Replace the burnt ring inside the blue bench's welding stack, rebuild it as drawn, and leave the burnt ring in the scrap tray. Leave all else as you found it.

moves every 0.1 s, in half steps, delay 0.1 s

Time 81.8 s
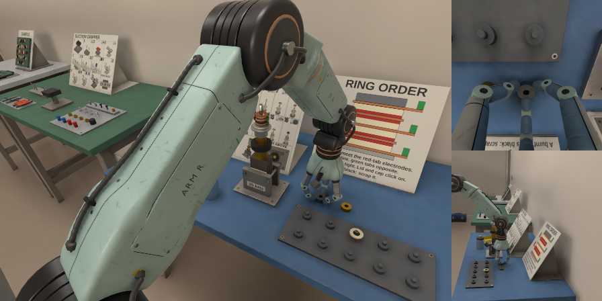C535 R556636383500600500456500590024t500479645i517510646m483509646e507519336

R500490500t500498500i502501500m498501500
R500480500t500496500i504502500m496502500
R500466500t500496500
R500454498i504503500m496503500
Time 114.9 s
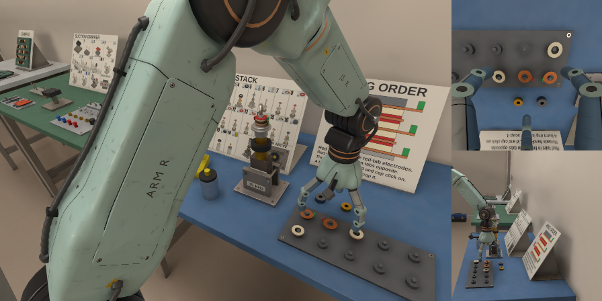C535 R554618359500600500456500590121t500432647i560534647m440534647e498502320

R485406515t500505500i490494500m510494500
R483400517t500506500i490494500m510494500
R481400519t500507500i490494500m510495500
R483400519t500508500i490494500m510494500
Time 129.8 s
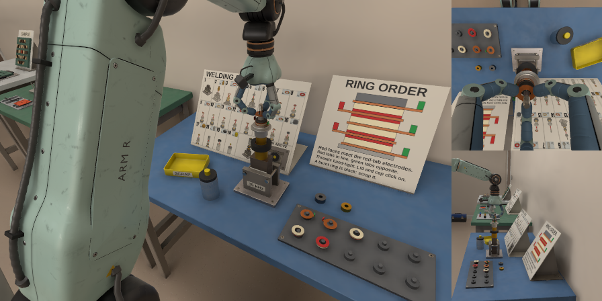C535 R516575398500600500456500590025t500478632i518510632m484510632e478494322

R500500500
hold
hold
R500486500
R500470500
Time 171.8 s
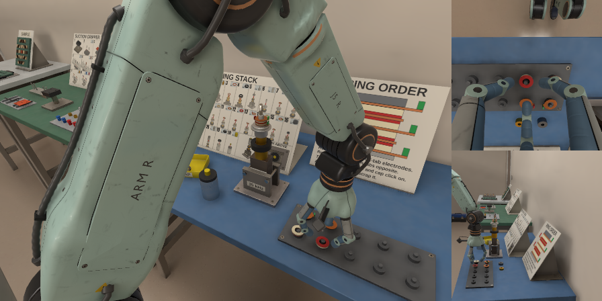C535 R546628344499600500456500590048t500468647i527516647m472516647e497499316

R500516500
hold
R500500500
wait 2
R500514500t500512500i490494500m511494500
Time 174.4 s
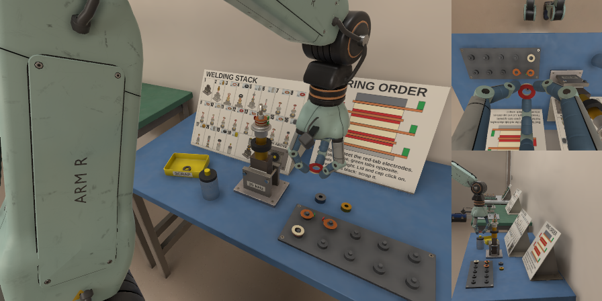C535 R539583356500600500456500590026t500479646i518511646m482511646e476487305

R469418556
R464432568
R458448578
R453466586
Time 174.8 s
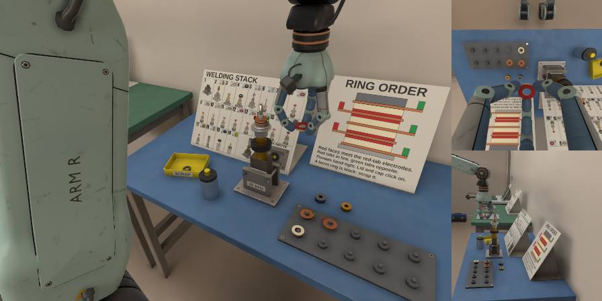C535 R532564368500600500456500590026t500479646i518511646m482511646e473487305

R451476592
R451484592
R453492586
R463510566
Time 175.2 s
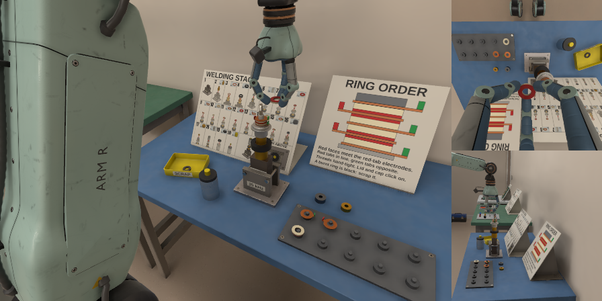C535 R522558387500600499456501590026t500479646i518511646m482511646e476490313

R476528545
R489532523
R496530508
hold
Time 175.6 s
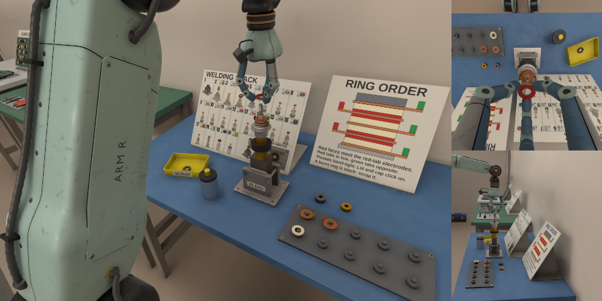C535 R516563398500600499456500590026t500479646i518511646m482511646e477493320

R500506500
hold
Rm505498498
hold
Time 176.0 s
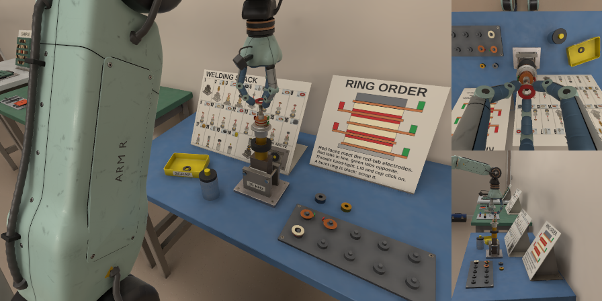C535 R516565398500600500456500590026t500479646i518511646m482511646e477493320

hold
R498506498504498496500
R498514496510498493500
R498528494517500489500
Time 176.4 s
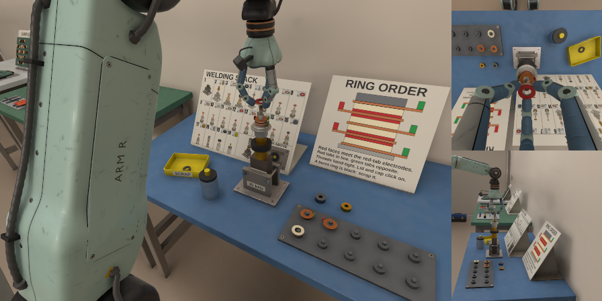C535 R516566398501600501456499590026t500479646i518511646m482511646e476492319

R498538496521502487500
R496528498515500491500
R498516498506500494500
R500508500
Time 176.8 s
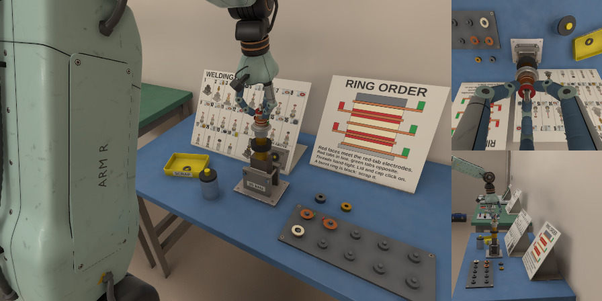C535 R515572397508599513455492589026t500479646i518511646m482511646e473489313

R500504500
R500502502
R502502504
R504502504494500506500
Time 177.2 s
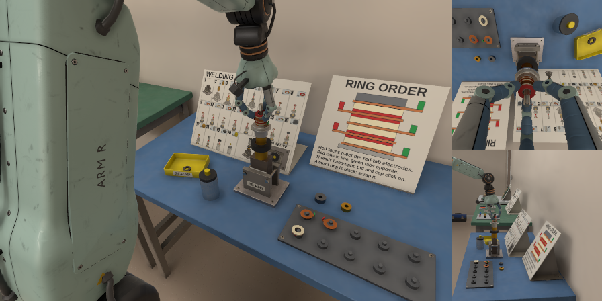C535 R515573398510599514456492589026t500479646i518511646m482511646e473489313

R502502502485500511500
R502506502481500513500
R502508502481500511500
R500508500490500507500
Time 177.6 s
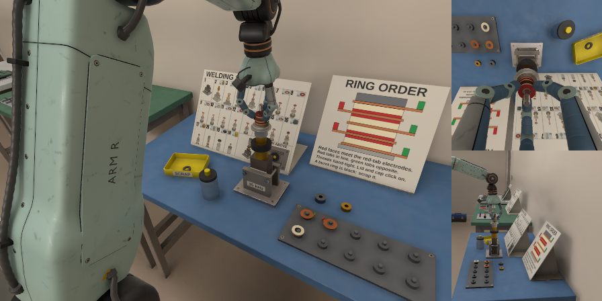C535 R516574398502600503456498590026t500479646i518511646m482511646e477493320

R500506500
hold
R500502500
hold
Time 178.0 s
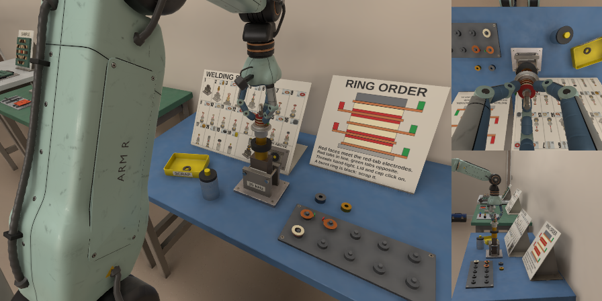C535 R516575398500600501456499590026t500479646i518511646m482511646e477494321

hold
hold
Rt500501500i499498500m502500500
Rt500488504i512506505m489507505
Rt500463506i530517506m473515506
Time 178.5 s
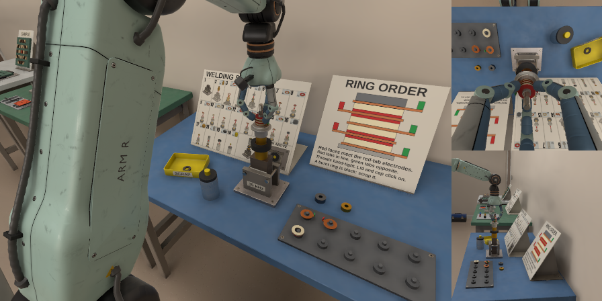C535 R516575398500600501456499590026t500479647i518511646m482511646e477494321

Rt500454504i544526502m459523503
Rt500455497i540524497m462521498
Rt500472494i527516494m472516495
Rm483509495
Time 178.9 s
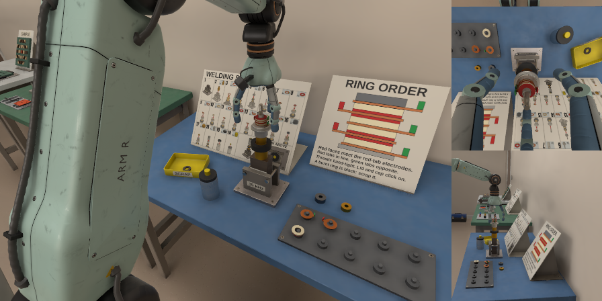C535 R516575398500600501456499590115t500433652i558533651m446532652e477494321

Rt500493497
hold
Rt500501500i498499500m502499500
R500488500t500516500i490494500m510495500
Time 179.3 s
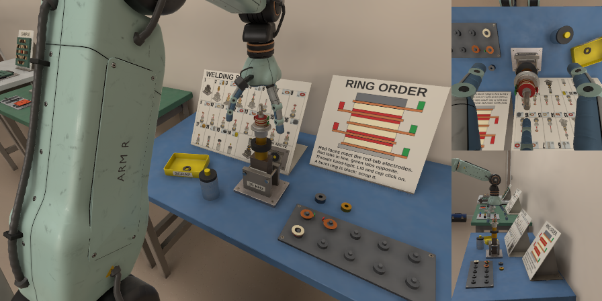C535 R516575398500600501456499590142t500418646i570541647m429540647e477494321

R500474500t500513500m510495500
R502454498498500500500t500510499i491495499m509495499
R504436494t500505499i491495499m509495499
R519444481t500505500i491495500m509494500
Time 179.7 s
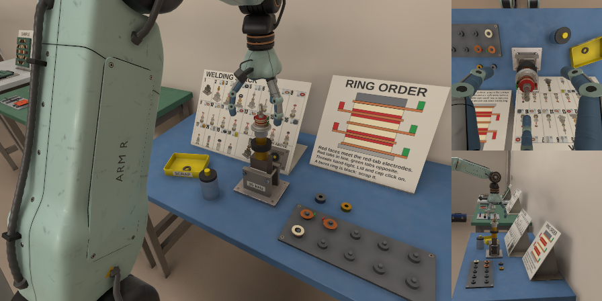C535 R516568397500600500456500590120t500432647i559534647m441534647e477493320

R536468462t500505500i490494500m510494500
R553492443t500506500i490494500m510494500
R568508427t500507500i490494500m510494500
R574520424t500508500i490494500m510494500
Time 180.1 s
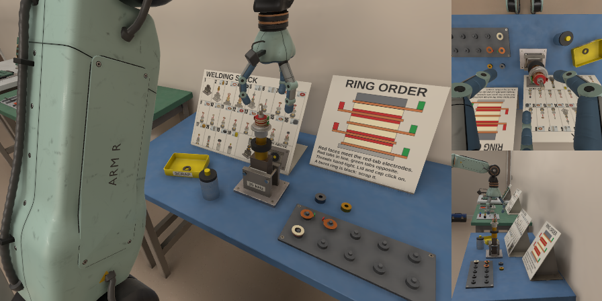C535 R523562390500600500456500590100t500438647i548528647m451528647e477491316

R572528426t500508500i490494496m510494496
R566544429t500509500i490494492m510494492
R559560437t500509500i492495491m509495491
R551578449t500511496m505498494
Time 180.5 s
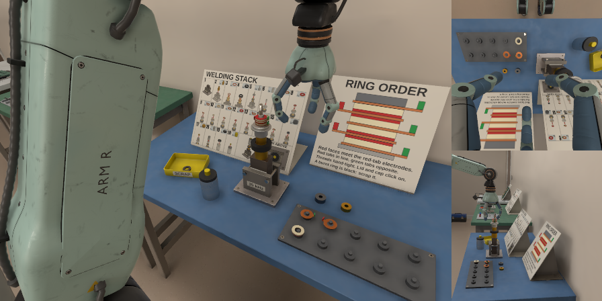C535 R539568373499600500456499590073t500448647i536520643m464520643e480490311

R540594458t500512492i497498495m503498495
R528600469t500510491
R521606475
R521606479t500503496
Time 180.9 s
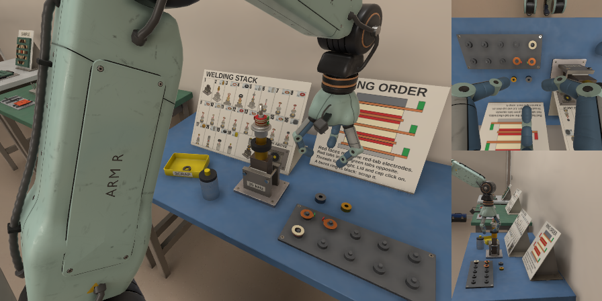C535 R548588364500600500456500590055t500463639i530517635m470517635e486493313

R519604481t500502500i497499499m502499499
R517604481t500498502i500501500m500501500
R517600483t500501498
R513596487i501501500m499501500
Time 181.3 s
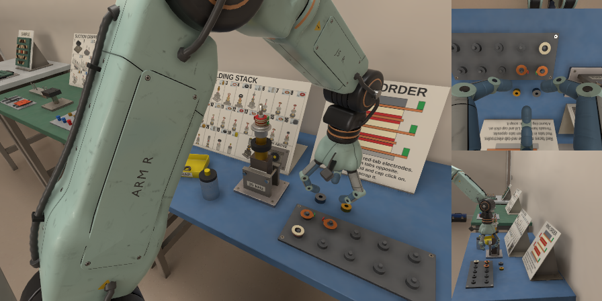C535 R553612359500600500456500590051t500465637i528516635m471516634e495499318

R506588492
R504568496
R502542498
R500522498
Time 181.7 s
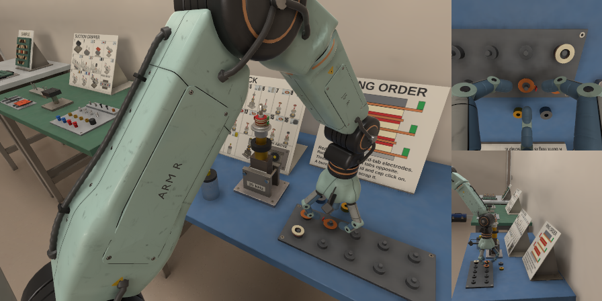C535 R555631357500600500456500590052t500466634i529517635m470517635e503507323

hold
hold
hold
hold
R500512502t500509498i492495498m509495498
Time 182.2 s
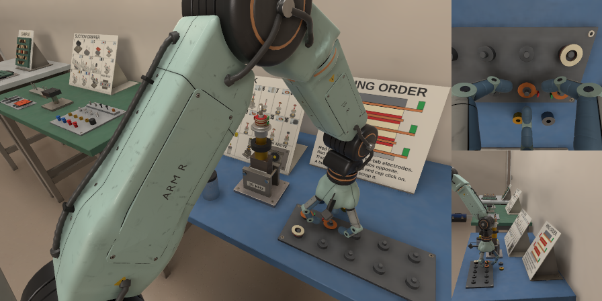C535 R555633357500600500456500590052t500467634i529517635m470517635e504508324

R500522502t500512498i489494498m511493498
R500516500
Ri495497499
Rt500505500i495497500m505497500
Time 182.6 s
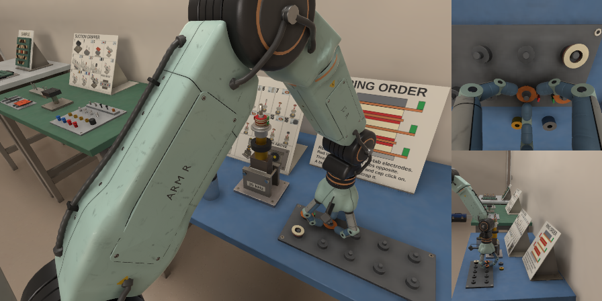C535 R555637357500600500456500590031t500477633i521512633m479512633e506509325

Rt500503499i499499499m502499499
Ri498498498m502499498
hold
R500500500
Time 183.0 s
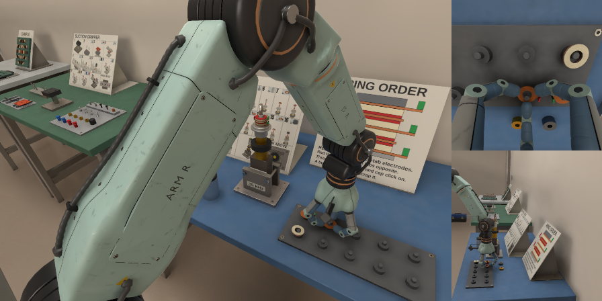C535 R555636357500600500456500590026t500480632i518511632m482510632e505509325

R500498500i499500500
hold
R500496500
R500486500
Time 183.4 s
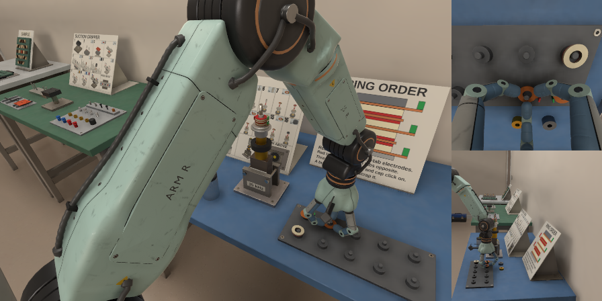C535 R555636357500600500456500590025t500480632i518511632m482510631e505509325

R500472502
R496450502500498500500
R494428506
R489414509500498500500
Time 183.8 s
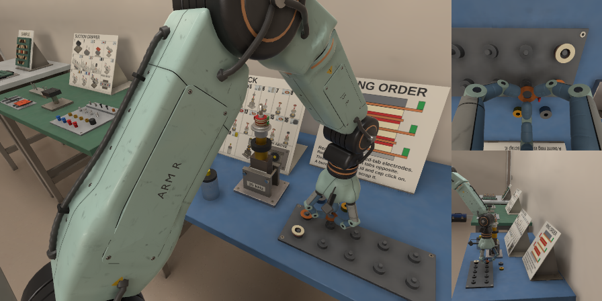C535 R554625358501600500455500589025t500480632i518511632m482510631e500504321

R485406515500496502500
R485400517500494502500
R485400519500494500500
R483402519500494500500t500501500i498500499m501499500
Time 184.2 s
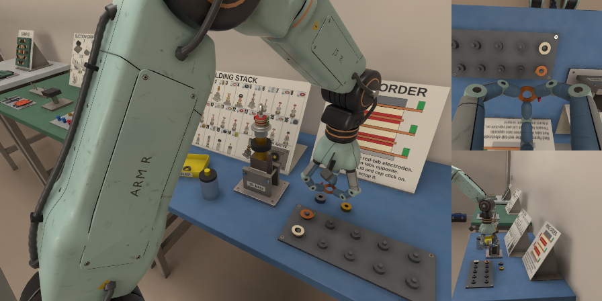C535 R551606361500600500452500588025t500480632i518511632m482510631e493498317

R481402519
R481400519500496502500
R479402523500494502500m502500500
R470408532500494500500t500501499
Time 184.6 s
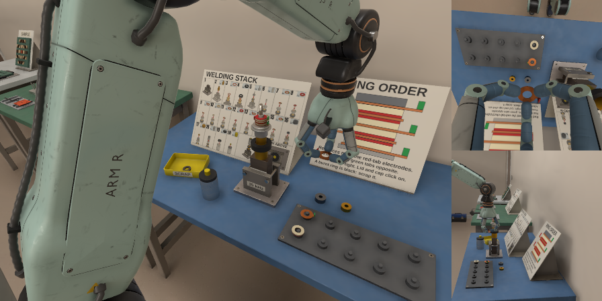C535 R546581366500600501448500586024t500481632i517511632m482510632e483491312

R462420540500494500500
R451432552500494502500
R443446561500496502500m502499499
R438462569500496500500
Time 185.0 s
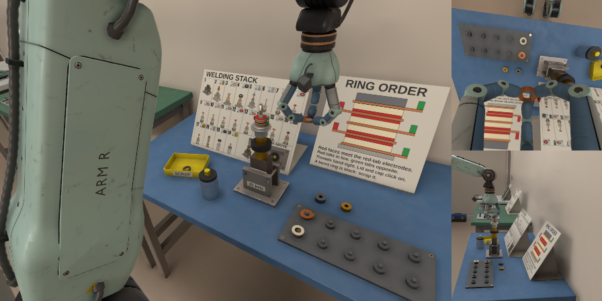C535 R538567375500600500445500584024t500481632i518511632m482510632e479490311

R432474573500496500500i499499500
R432484571500496502500
R434490569
R449506557502498502500
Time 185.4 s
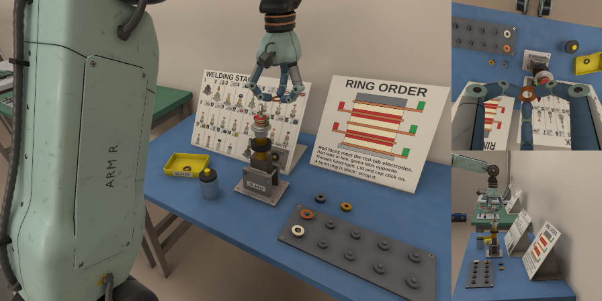C535 R523562390501600500443501582024t500481632i518511632m483510632e477491315

R464522540502498500500
R479530521
R492526508
R500514502
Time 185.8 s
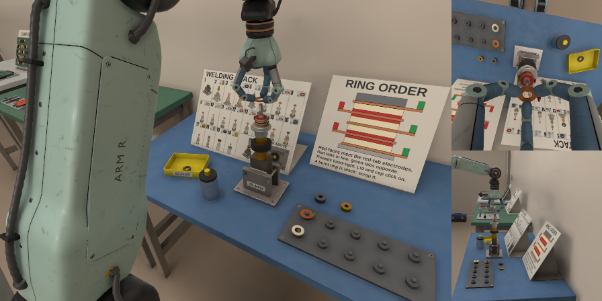C535 R515566398501600500442500582024t500481632i518511632m483510632e477493320

R500504500
hold
hold
hold
R502508498504498498500
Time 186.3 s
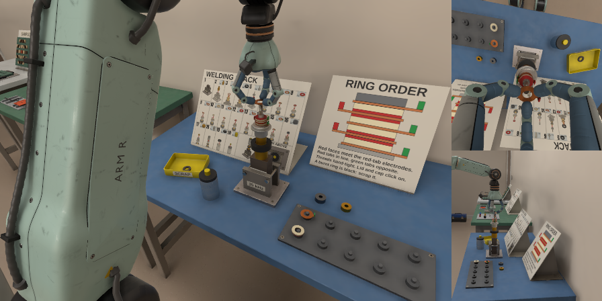C535 R515567398500600500442500582024t500481632i518511632m483510632e477493320

R502516496510498497500
R500528494518498493500
R498536496521498489500
R498528498516500491500
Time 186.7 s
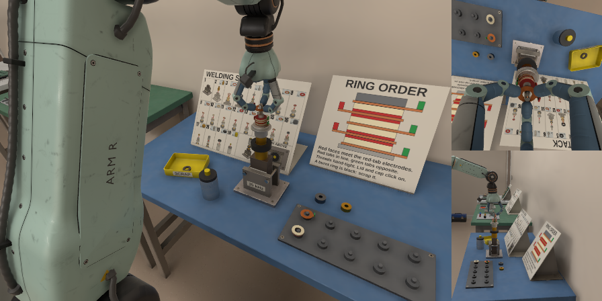C535 R516572397504599510441494581024t500481632i518511632m483510632e475491316

R500516500508500496500
R502508498
R502504500
R500502502
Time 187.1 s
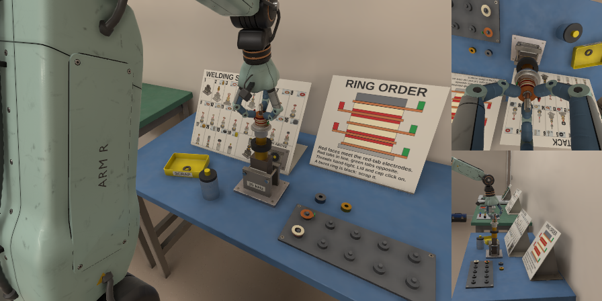C535 R516575397507599516441491580024t500481632i518511632m483510632e473489313

R500502504
R502502502492500504500
R502502502484500507500t500501500i498500499
R502502502480500509500
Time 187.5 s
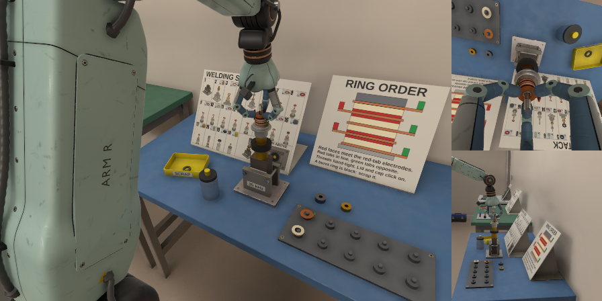C535 R516576398505599511441494580024t500481632i518511632m483510632e474490315

R500500500480500509500
R498500500488500505500
hold
hold
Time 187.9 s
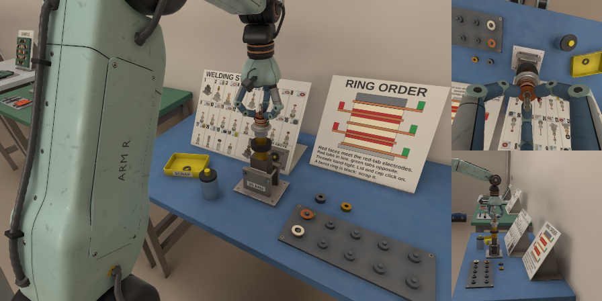C535 R516576398500600500441500581024t500481632i518511632m483510632e477494321

hold
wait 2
Ri499500500m501500500
Rt500499500i501501500m499501500
Rt500496500i503502500m497502500
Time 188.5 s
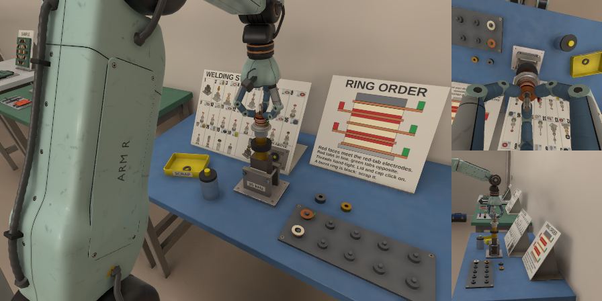C535 R516576398500600500441500581024t500481632i517511632m483510632e477494321

Rt500494500i505503500m495503500
Rt500486503i511506503m488507503
Ri509504503
Rm493504502
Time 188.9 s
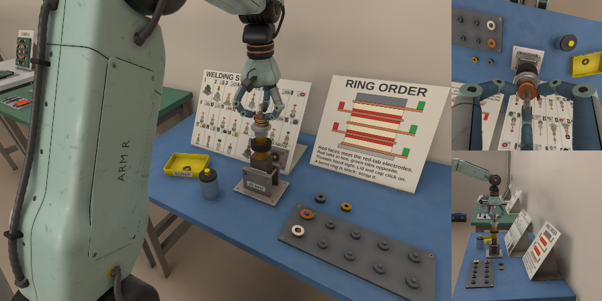C535 R516576398500600500441500581042t500471634i525515633m475515634e477494321

Ri503501501
hold
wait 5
R502496500
R502494500
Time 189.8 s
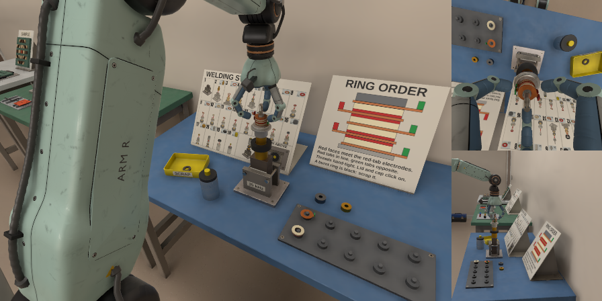C535 R516576398500600500441500581051t500466635i529517635m471517635e477494321

R500492500
R500492500
hold
hold
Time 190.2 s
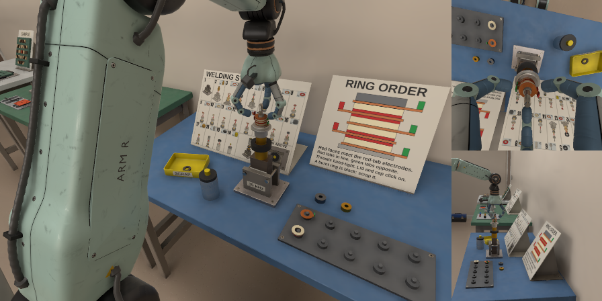C535 R516574398500600500441500581051t500466635i529517635m471517635e477493321

hold
Rt500498502i502501502m498501502
Rt500488508i511506508m489506508
Rt500473512i526515513m474515513
Rt500461510i536520510m464520510
Rt500469504i531518503m469518503
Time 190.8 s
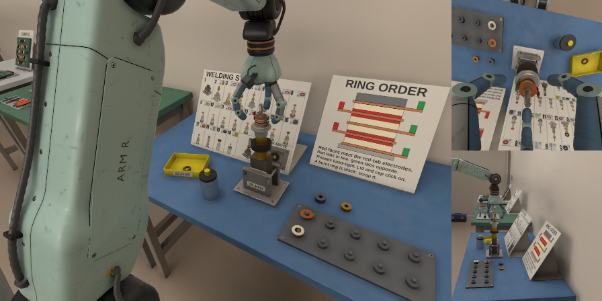C535 R516574398500600500441500581091t500447646i546527646m454527646e477494321

Rt500478499m482510499
hold
hold
hold
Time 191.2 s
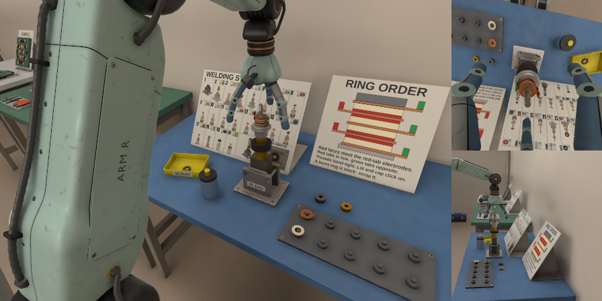C535 R516574398500600500441500581142t500419647i570541647m429541647e477494321

R498486500t500504500i496498500m504498500
R500468500t500513500i490494500m510494500
R500446498i490494500m510494500
R502430494t500510499i491494499m509495499
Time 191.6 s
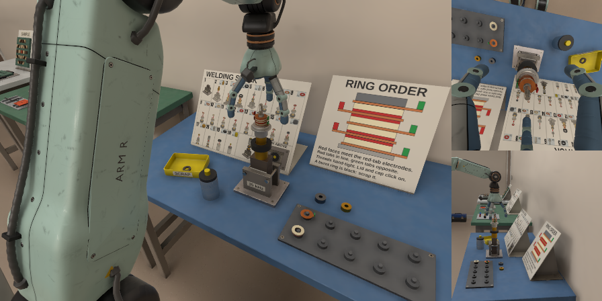C535 R516569397500600500441500581131t500427647i564537647m436537647e477493321

R507438478500502502500t500506500i491495500m509495500
R516460459t500505500i490494500m510495500
R528488431498504500500t500505500i489494500m510494500
R535508412498506500500t500506500i490494500m510494500
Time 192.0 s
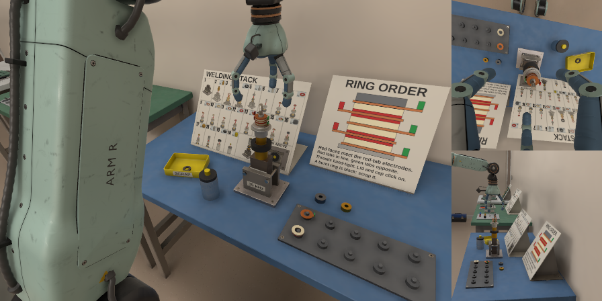C535 R518558391500600501442499581108t500435647i552530647m447531647e476491316

R537518402500508500500t500507500i490494500m510494500
R537526400500508500500t500508500i490494500m510494500
R535542410498508498500t500509500i490494500m510494500
R530562419498508498500t500509500i490494500m510494500
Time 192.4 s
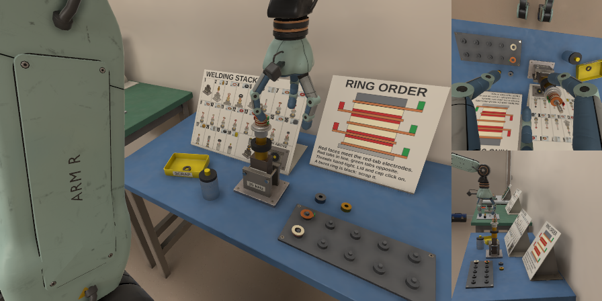C535 R527563370499600501447499585084t500444647i540523647m459524647e472486305

R523582439498506500500t500509500i489494500m511494500
R516596455498506500500t500511500i495498500m506497500
R511604473t500512500i495498500m505497500
R507608482500504498500t500512500i497498500m503498500
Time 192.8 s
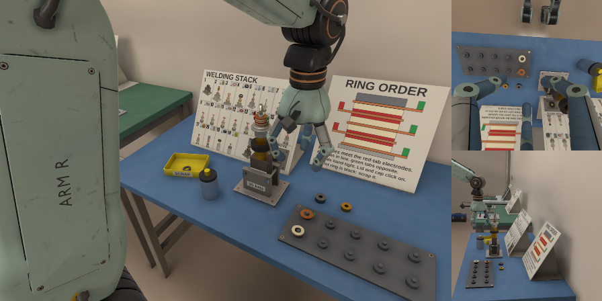C535 R532582357499600500451500587060t500457647i530518647m469518647e471486303

R505610486500506498500t500501499i497498499m504498499
R505610486t500502499i494496498m506496498
R505606488500504500500t500502500i498499500m502499500
R505602490500504500500t500506499i497498499m503498499
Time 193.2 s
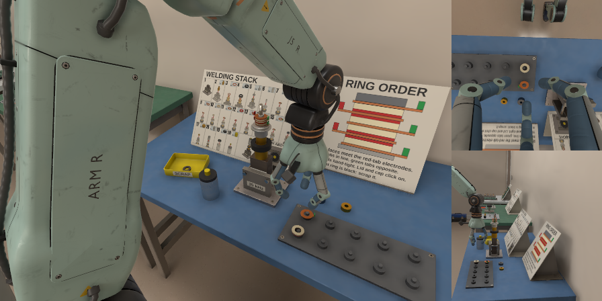C535 R533606354500600500454500589049t500463646i526515646m474515646e479489309

R502596492t500505500
R502586496t500501500i501500500m499500500
R500564498t500501501i503502501m497502501
R500538498
